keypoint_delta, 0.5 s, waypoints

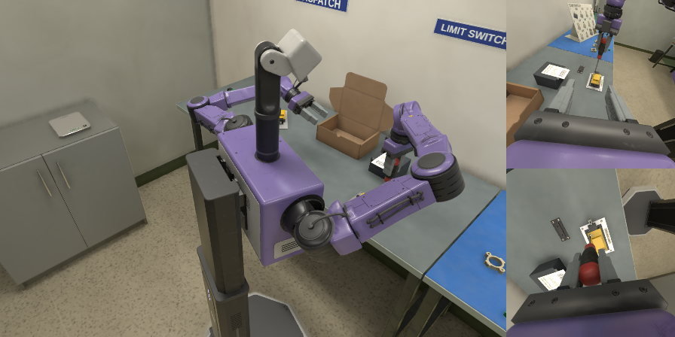R 453 741 914, 0 100 0, -87 0 -49, 30. L 242 682 1169, 70 34 -63, -67 0 -74, 58. Base. Camera 942, -1 62 78, 100 2 0

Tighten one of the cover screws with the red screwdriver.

R503500501449500515552500485 L500500500500500500500501500 B500500501
